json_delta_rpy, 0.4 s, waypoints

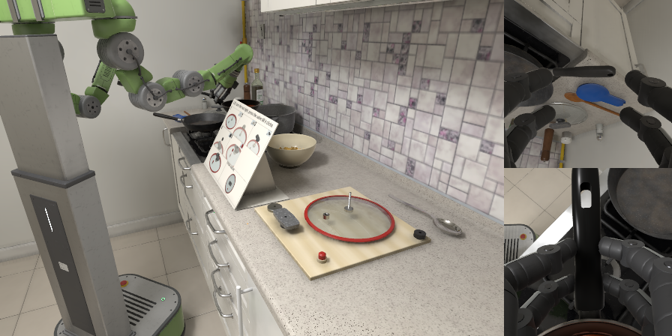R 592 -223 1127, 2 63 -78, 100 -2 1, 14, tips 18 -15 144, 18 15 145, -18 17 146, -18 -16 146. L 552 198 1134, 48 0 -88, 0 100 0, 60, tips 18 38 146, 18 -37 146, -18 -37 146, -18 38 146. Base. Camera -736 -1059 1429, 82 41 -39, 43 -90 -3

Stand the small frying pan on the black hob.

{"right": {"position": {"x": -46.1, "y": 91.5, "z": -40.5}, "rotation": {"roll": -0.3, "pitch": 0.3, "yaw": 9.4}, "grip": 0.00, "thumb": {"thumb_x": 0.0, "thumb_y": 38.0, "thumb_z": -25.1}, "index": {"index_x": 0.0, "index_y": -53.8, "index_z": -47.4}, "middle": {"middle_x": 0.0, "middle_y": -55.0, "middle_z": -50.0}, "ring": {"ring_x": 0.0, "ring_y": 54.0, "ring_z": -47.1}}, "left": {"position": {"x": -0.3, "y": 0.3, "z": 0.1}, "rotation": {"roll": -0.1, "pitch": -0.1, "yaw": 0.0}, "grip": 0.48, "thumb": {"thumb_x": 0.0, "thumb_y": -0.1, "thumb_z": 0.0}, "index": {"index_x": 0.0, "index_y": -0.1, "index_z": 0.0}, "middle": {"middle_x": 0.0, "middle_y": -0.1, "middle_z": 0.0}, "ring": {"ring_x": 0.0, "ring_y": 0.3, "ring_z": 0.0}}, "base": {"forward": 0.0, "left": -0.1, "turn_left": 0.0}}
